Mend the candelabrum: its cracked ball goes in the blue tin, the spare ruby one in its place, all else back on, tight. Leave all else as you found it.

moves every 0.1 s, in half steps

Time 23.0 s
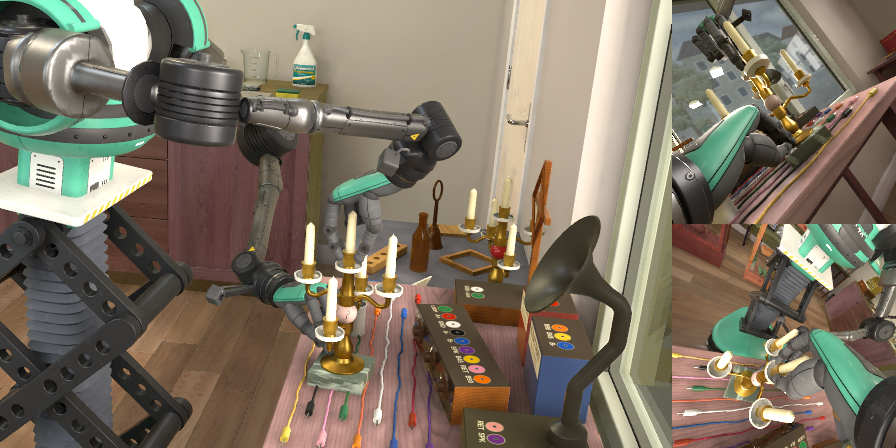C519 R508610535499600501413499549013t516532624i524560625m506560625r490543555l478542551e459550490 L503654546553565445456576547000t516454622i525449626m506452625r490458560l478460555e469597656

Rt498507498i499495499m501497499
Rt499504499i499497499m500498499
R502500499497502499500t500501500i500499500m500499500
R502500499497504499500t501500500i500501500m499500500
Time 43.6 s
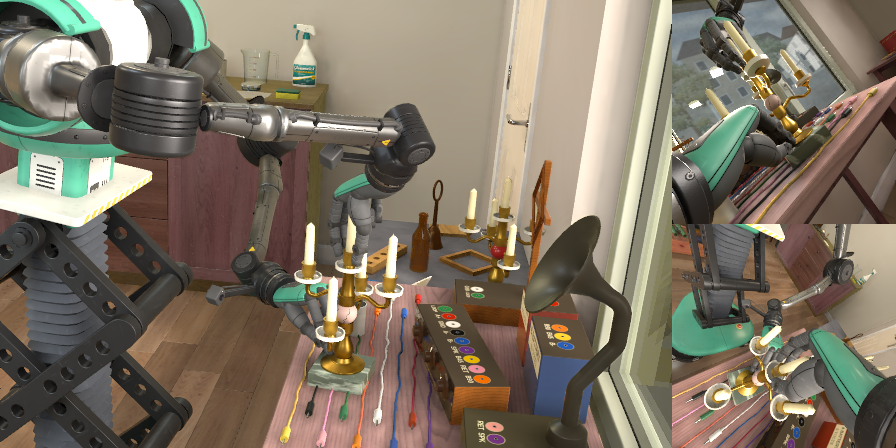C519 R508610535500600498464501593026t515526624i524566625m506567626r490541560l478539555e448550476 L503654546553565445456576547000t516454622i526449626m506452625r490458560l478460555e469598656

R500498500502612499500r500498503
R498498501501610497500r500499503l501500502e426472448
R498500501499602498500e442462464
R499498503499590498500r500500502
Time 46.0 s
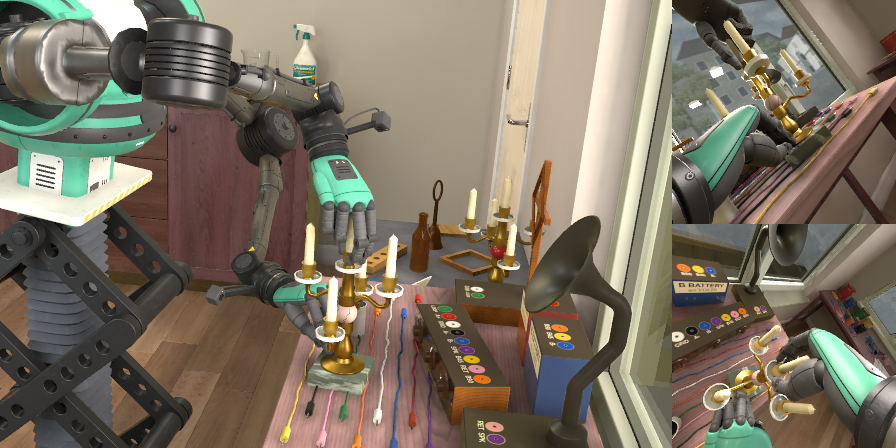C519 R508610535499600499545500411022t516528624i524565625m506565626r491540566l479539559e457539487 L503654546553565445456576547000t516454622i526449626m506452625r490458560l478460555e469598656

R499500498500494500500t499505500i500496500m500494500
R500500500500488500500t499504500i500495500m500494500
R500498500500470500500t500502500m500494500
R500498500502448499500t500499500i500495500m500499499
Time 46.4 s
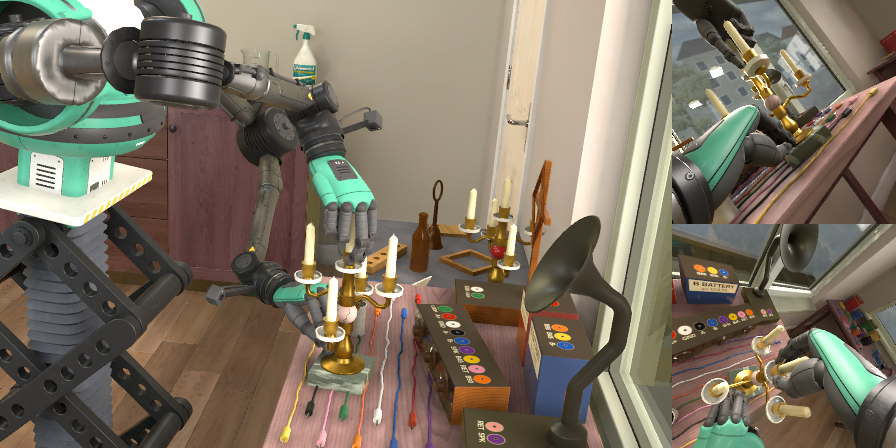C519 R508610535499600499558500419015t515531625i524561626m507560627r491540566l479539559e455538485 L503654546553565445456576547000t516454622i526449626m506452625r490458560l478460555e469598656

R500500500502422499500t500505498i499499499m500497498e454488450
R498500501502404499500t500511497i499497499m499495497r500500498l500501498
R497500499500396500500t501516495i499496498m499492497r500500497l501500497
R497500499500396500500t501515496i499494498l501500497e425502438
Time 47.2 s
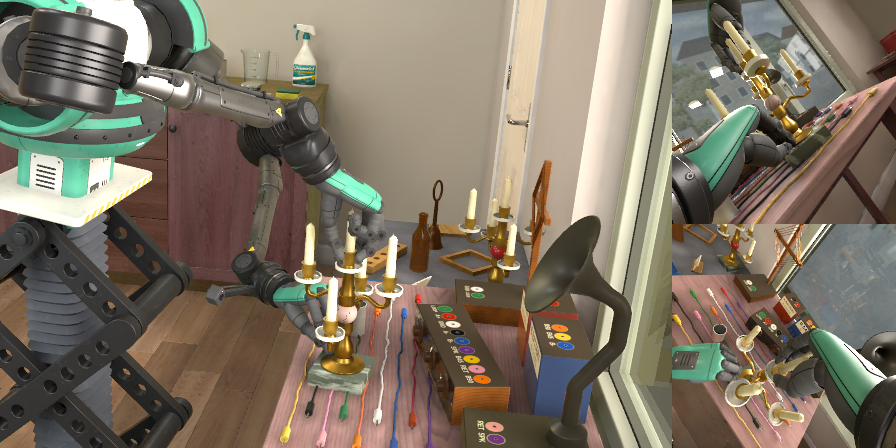C519 R507610535499600499592501540012t515533624i524561625m506560626r491540560l479539554e432536465 L503654546553565445456576547000t516454622i526449626m506452625r490458560l478460555e469598656

R500498500503424501500
R502500499502426499500
R502500499502428499500m500491496r500501498l500501498e505546496
R502500499502422499500e515566501
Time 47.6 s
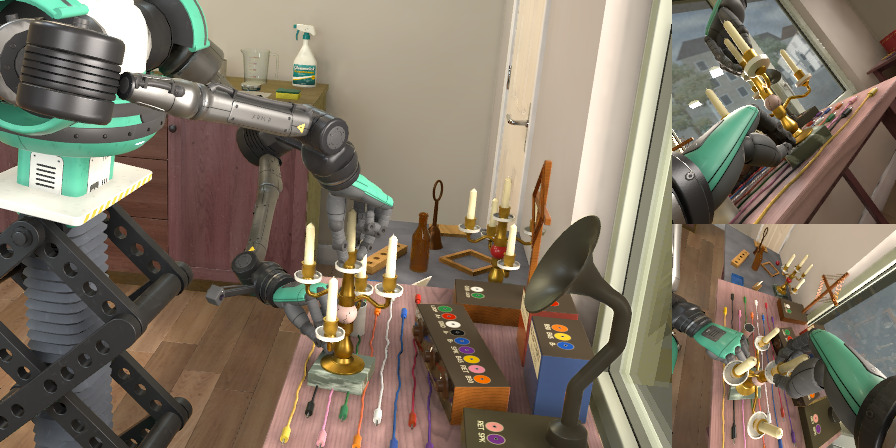C519 R507610535499600499559501580012t515533624i524561625m506560626r490540558l479540552e431539464 L503654546553565445456576547000t516454622i526449626m506452625r490458560l478460555e469597656

R499500498502410499500
R499498498502406499500r500501499l500501499
R500498500502416499500
R500500500500438500500
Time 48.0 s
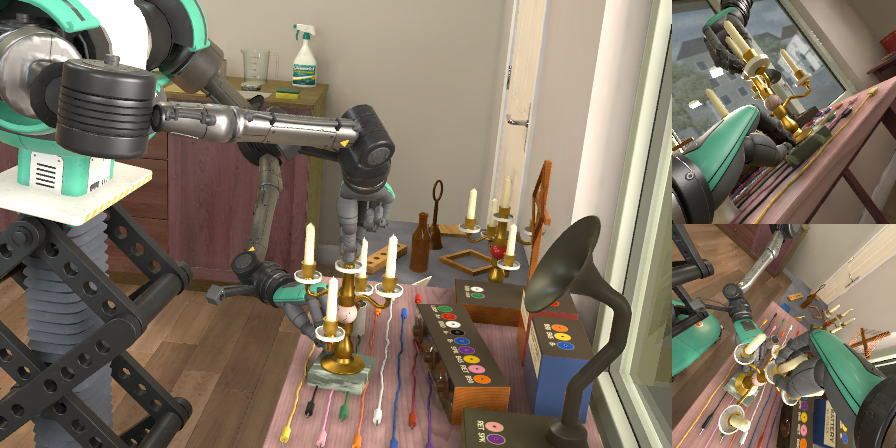C519 R508610535499600500503500600012t515533624i524561625m506560626r490541557l478541551e438548468 L503654546553565445456576547000t517454622i526449626m506452625r490458560l478460555e469597656

R500500500500468500500r500502499
Rt501512496i498494498m500493497
Rt500509497i498495498m500494497
R500500500500500500500
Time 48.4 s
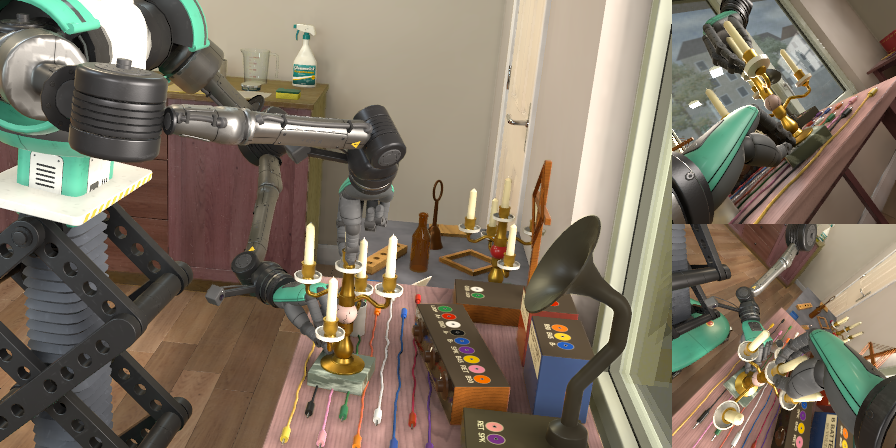C519 R508610535499600500494500600013t515532624i523560625m506560625r490543556l478541551e441549470 L503654546553565445456576547000t516454622i526449626m506452625r490458560l478460555e469597656

Rm500494498
Rt501510497
R500498500
R499494498
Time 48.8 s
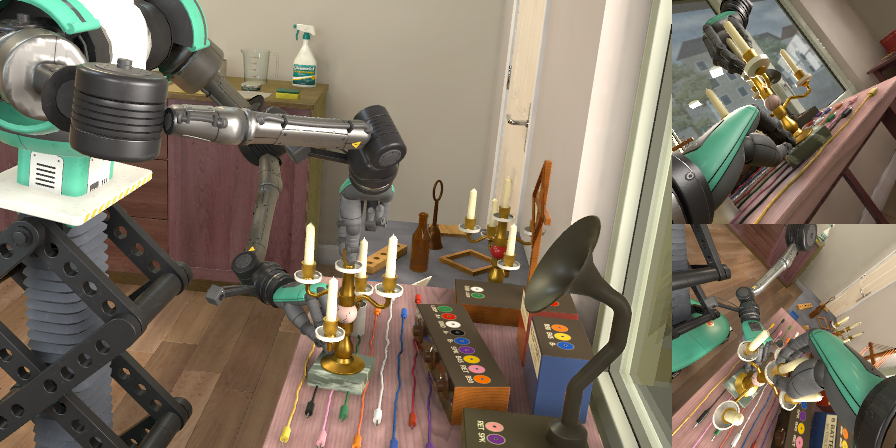C519 R508610535499600500494500600013t515532624i523560625m506560626r490543556l478541551e441550470 L503654546553565445456576547000t516454622i526449626m506452625r490458560l478460555e469597656

R499490498
hold
hold
hold
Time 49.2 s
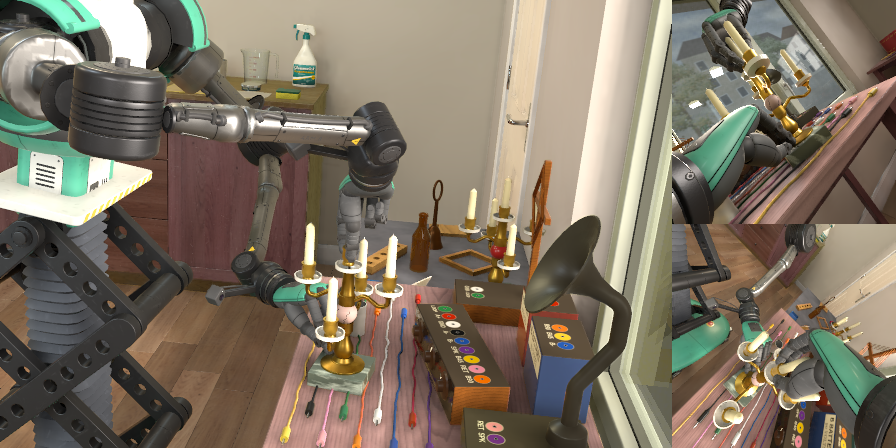C519 R508609535499600500494500600013t515532624i523560625m506560626r490543556l478541551e441549470 L503654546553565445456576547000t516454622i526449626m506452625r490458560l478460555e469597656

R500478500 L492484509t499501500i497505498m500501499r500500501
R500458500 L485462518t499511502i500495501m500490501r500500502l500500502e505484530
R501442496500504500500 L480438523501500502500t499524502i500480501m501476501r500502503l501501504e510472543
R501444489498508501500 L479428526503500503500t499531502i500473500m500474501r500502504e509468548
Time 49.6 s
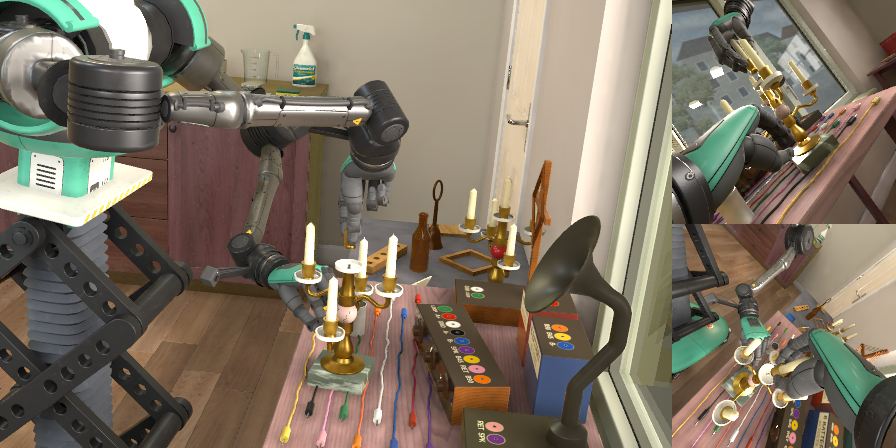C519 R508600534499600500496500600013t515532624i523560625m506560626r490543556l478541551e440547470 L500646549552566446455575548017t516470625i525438627m507436626r490460563l479460557e470594661

R503454478498514501500t501512496m500493497 L482424523506500504500i499477499m500478500l501501503e507464546
R507474468500520500500t501514496i499494498 L487426517508502506500r500500502e510460539
R509498457500528500500m500492497 L495424512512502511500i499495499r500500502l500500501e516454531
R509520449498532501500 L504422507516500516500e524446522
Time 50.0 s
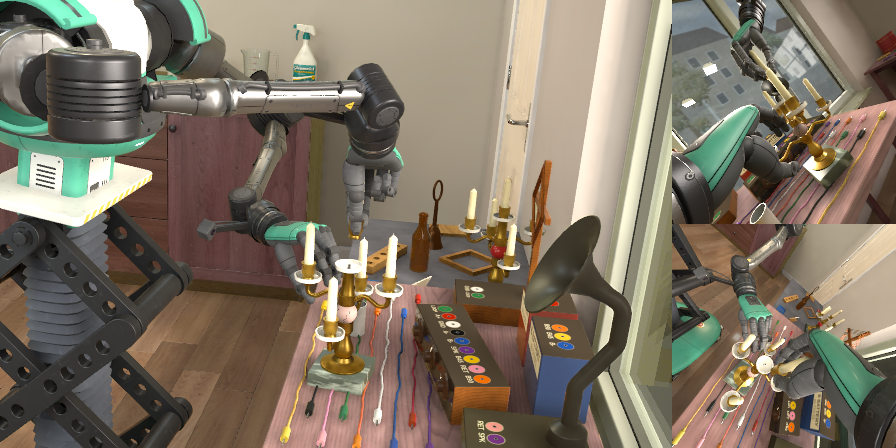C519 R509597527499600500512501599013t515532624i523560625m506560626r490543556l478541551e436545467 L498630553548572450451569553051t515486624i524420625m507420626r490460566l479461560e472586670

R509534444498536501500 L515420500521502519500e534436508
R511540442499538498500 L521422493524502522500r500499500e542426495
R507542443499538498500t501512497m499493497 L525428488527502525500e547418483
R504540442498538501500t500510497i499495499m499494497 L529428484529502526500e548410472
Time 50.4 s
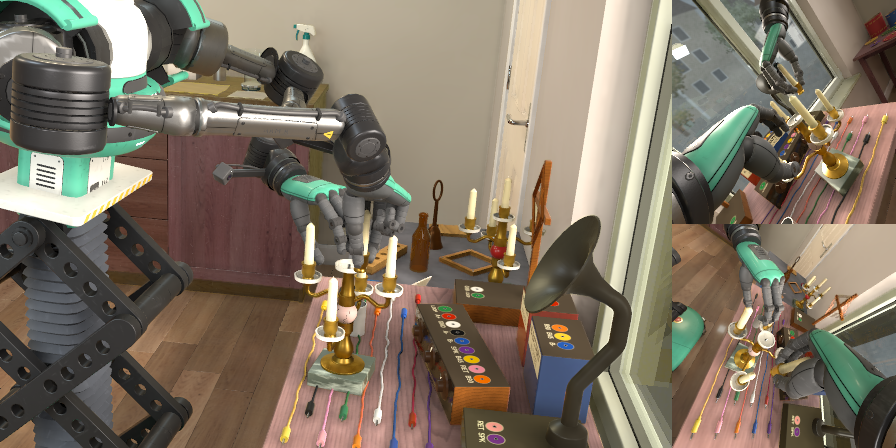C519 R511605516499600499538501592013t515532624i523560625m506560626r490543556l478541551e429546462 L502615552535586463442551564052t515487624i524420625m507420626r490460566l479461560e480572669

R499540446498538501500 L530432482529502526500e545406462
R496542449497540499500 L529438478529502526500
R491542452499538498500i499496498 L524456469530502528500
R487542454500538500500e462502487 L518476458530502528500
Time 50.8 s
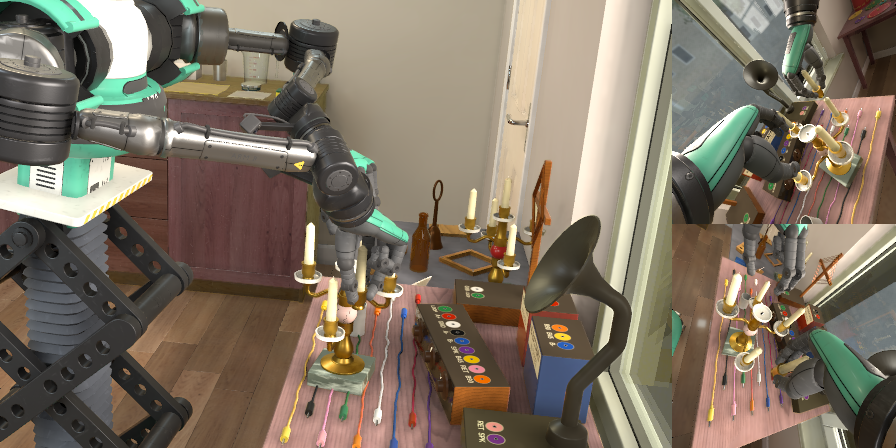C519 R510613506499600499559502580013t514532624i523560625m506560626r490543556l478541551e421548459 L507605548520596480437529572052t515487624i524420625m507420626r490460566l479461560e488554660

R483544455498538501500e463500489 L511498444528500529500
R482544457497538499500 L506516439528500527500
R476546459497538499500 L501534451521500519500
R471548461498540501500 L500544468512502511500
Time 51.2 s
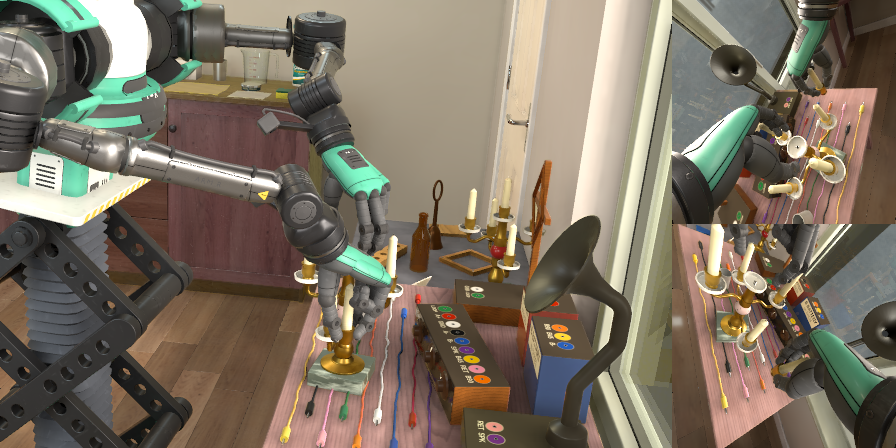C519 R506624496498600498581503558013t514532624i523561625m506560626r490543556l478541551e413549457 L508609537502600500434502575052t515487624i524420625m507420626r490460566l479461560e492548642

R471544463498540501500 L500540487504500505500
R470546466499538498500 L499530498501500502500
R469546464499538498500 L498516501
R469546462498538501500 L498506501
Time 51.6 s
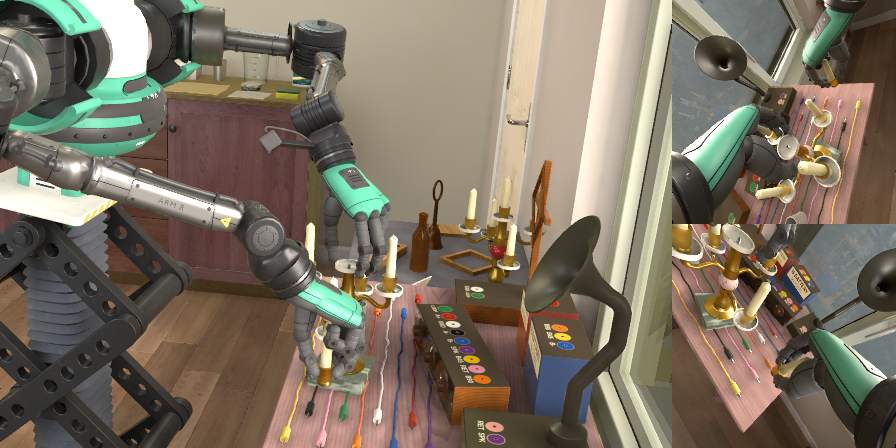C519 R499633489498600498594502534013t514532624i523561625m506560626r490543556l478541551e405551456 L508614536501600501435500576052t515487624i524420625m507420626r490460566l479461560e492552639

R471546463498538501500
R471548463498538501500
R474548466499536498500
R478550471499530498500
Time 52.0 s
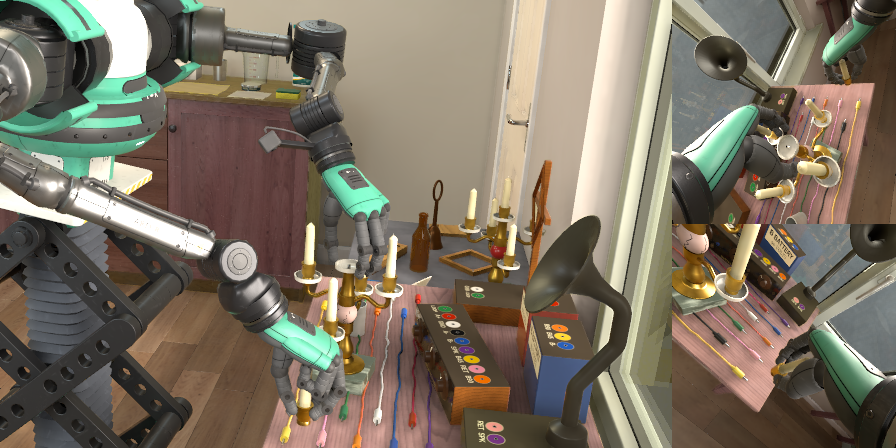C519 R494643481498600498600502509013t514532624i523561625m506560626r490543556l478541551e400553456 L508614536501600501434500576052t515487624i524420625m507420626r490460566l479461560e492552639

R486556483498518501500
R494560494498508501500
R499550498
R500534500t500512497i500495499
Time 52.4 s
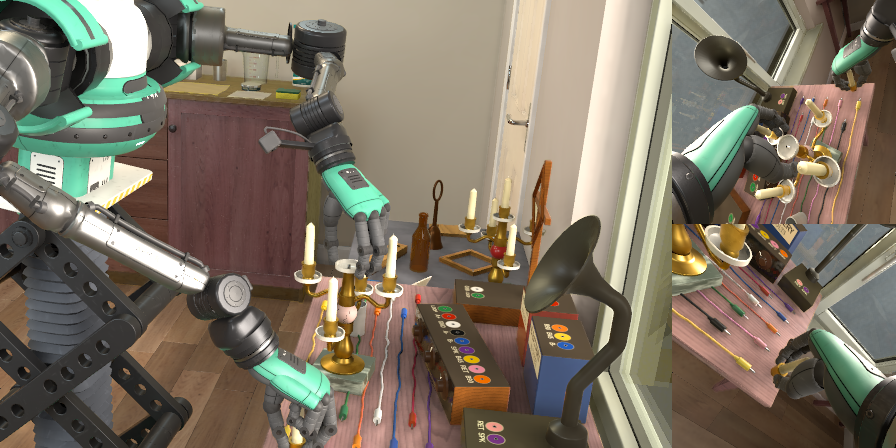C519 R492655480497600497600503503013t514532624i523561625m506560626r490543556l478541551e404556456 L508614536501600501434500576052t515487624i524420625m507420626r490460566l479461560e492552639

R500516500t501513496i499494498m500493497
Rt500509498i500496499m500494498
Ri499496499
hold
Rt500508498i499497499m500496498 Lt500497500i500503500m500504499
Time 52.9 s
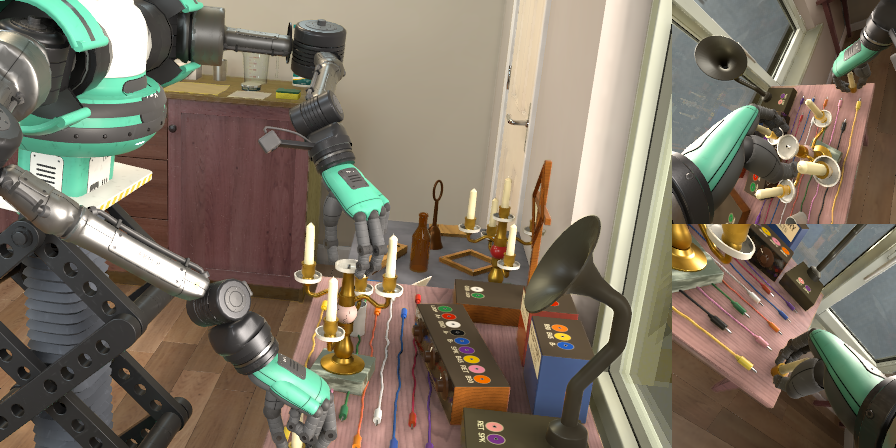C519 R492656480498600497600503503013t514532625i524560625m506560626r490543556l478541551e405557456 L508614536501600501434500576052t515487624i524420625m507420626r490460566l479461560e492552639

Rt500503499i500499499m500499499 Lt500495500i500505500m500506499
Rt500499500i500501500m500501500 L503498501t500495500i500505500
Rt500499500i500501500m500501500 Lt500495500i500505500m500505500
Rt500498500i500502500m500502500 Lt500496500i500505500m500504500
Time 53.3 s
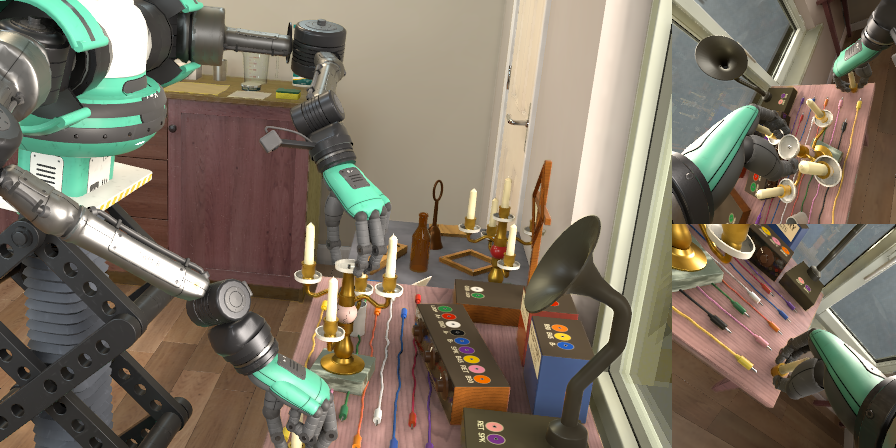C519 R492656480497600497600503503016t514530625i524562625m506561626r490543556l478541551e405557456 L509614536501600501435500576039t515481625i524426625m507427625r490460566l479461560e492552639

Rt500498500i500503500m500503500 L500500500t500496500i500505500m500504500
Rt500495500i500506500m500508500r500499501l500499501 Lt500501500i500505500m499500500
Rt501494500i500507501m500508500r500499502l501497503 Lt500497500i500501500m500501500
Rr500498506l500499504 L498500501t500492498i499502499m500503499r500500498l500500498
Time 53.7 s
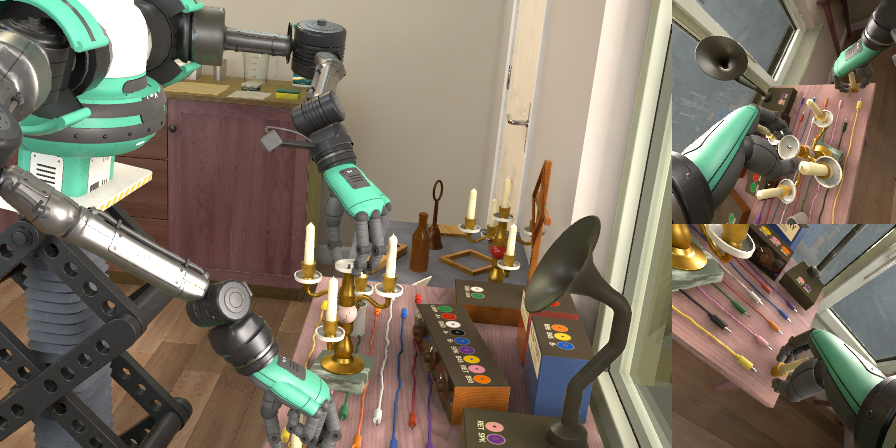C519 R492656480497600497600503503029t515525625i524569625m506569626r490542557l478539553e405557456 L509614536501600500434500576037t515481625i524428626m506428625r490460566l479461560e492552639

Rr500499504l500499503 Lt501488498i499503499m500504499r500500497
Rl500501504 Lt501492498l501500497
Rm501500500r500498503 Lt501492499i500505499m500505499r500500497
R500496500r500498503l500500503 L500498500r500500497l501499497
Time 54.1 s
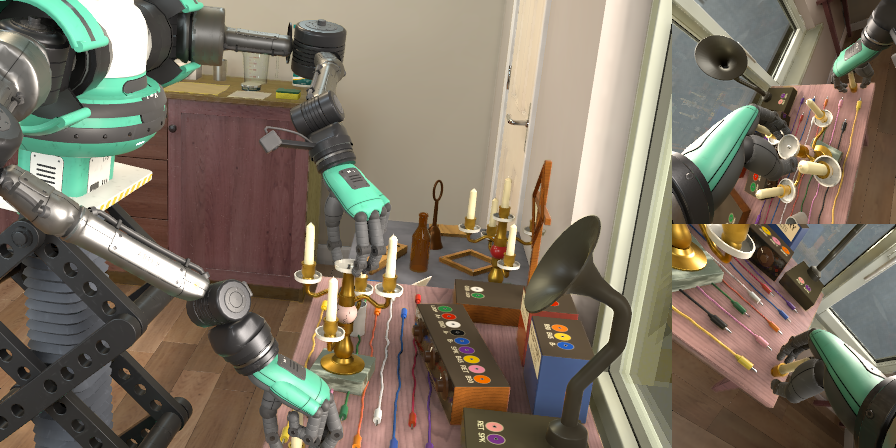C519 R492656480497600497600503503032t515524625i524570626m506570626r490540562l478540557e405557456 L509614536501600501434500576035t515479624i524428625m506429625r490460562l479461556e492552639

R500478500r500499503 L500488500r500500497e501488502
R500456500 L500478500t501491499r500500497l500500498e501482502
R500432500r500501502l501500502 L498472501r500500497l500500498
R498420501 L498474501l500500498
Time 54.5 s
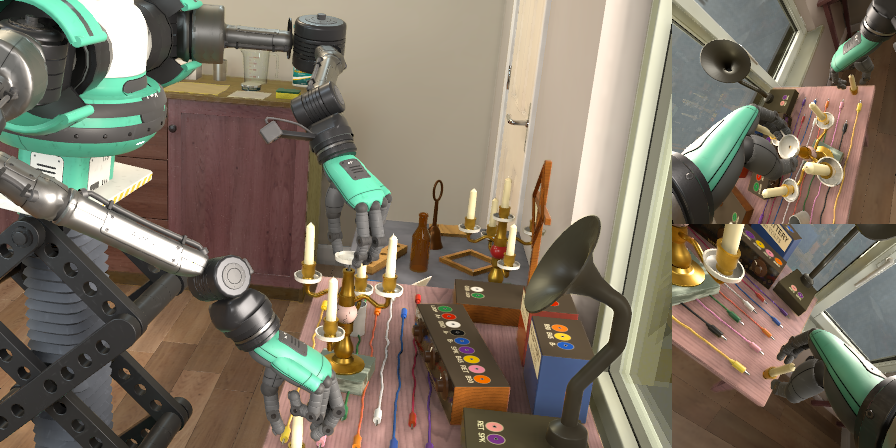C519 R493646480498600497600502503032t515524625i524570626m507570626r490540565l478539559e401554456 L508610536501600501434500576035t515479625i524428625m506429625r490460559l479460553e492549639

R498426501 L498482501t501490498i499505499r500499498l500499498
R500444500
R500470500 Lr499499499l500499499
Li499506499r499499499l500499499
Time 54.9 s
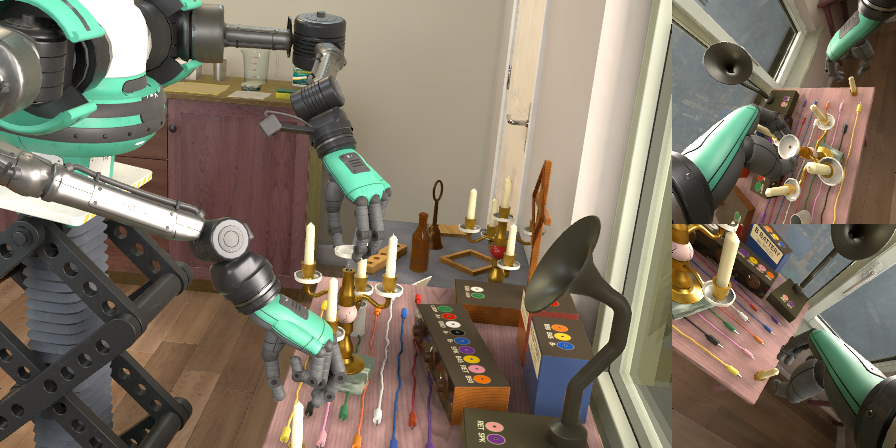C519 R492636480498600497600503503032t515524625i524570626m507570626r490540566l479540560e396552455 L508608536501600500435500576035t515479624i524428625m506429625r490459557l479459552e492548639

Lt501490498m500505498
R500500500 Lr500499499
R501496502t500499500i500502500m500501500 L501496502t501489498r500498499
R504484507500496500500 L501486508500498500500
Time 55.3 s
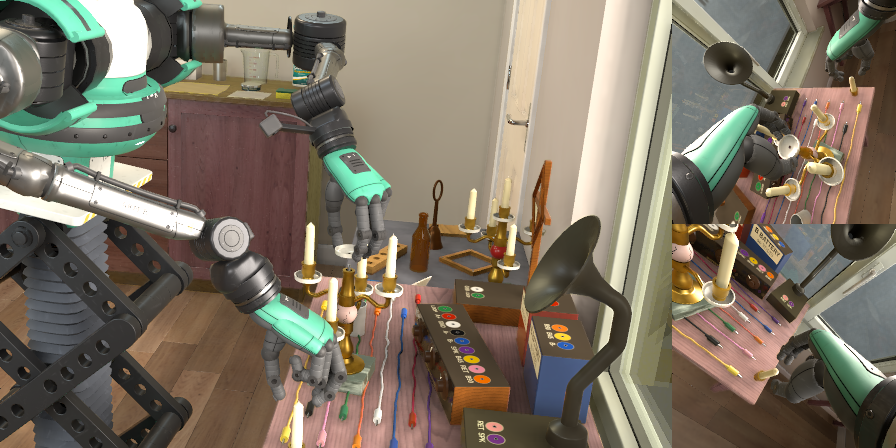C519 R492636480497600497600503503032t515523625i524570626m507570626r490540566l479540560e396552455 L508608536501600501434500576035t515479624i524429625m506429625r490458556l478458551e492548639

R507468517501488502500 L500474519500496500500t501488498
R514450531499476503500t500499500 L500476551500490500500
R519438544497468503500 L499484582500482500500e492486572
R523432551497462503500e525486500 L500490605500478500500e485488589
